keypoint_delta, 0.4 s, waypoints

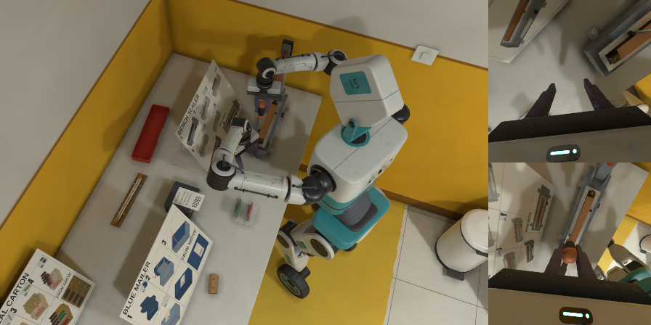R 135 1558 1153, 0 100 0, 99 0 -11, 29. L 88 1712 990, 18 98 -4, 76 -11 64, 72. Base. Camera 1788, 3 87 50, 100 -4 0

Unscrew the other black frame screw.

R505482507528500500470500498 L499499499500499502500500502 B500500500
